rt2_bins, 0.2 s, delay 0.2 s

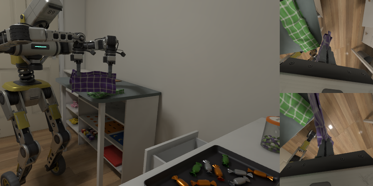R 404 62 965, 0 0 -100, 77 -64 0, 3. L 525 205 965, 0 0 -100, 77 -64 0, 3. Base. Camera 1335 -688 1142, -53 82 -23, 83 55 7

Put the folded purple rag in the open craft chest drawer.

0 128 128 128 128 128 128 243 128 128 128 128 128 128 243 160 126 106
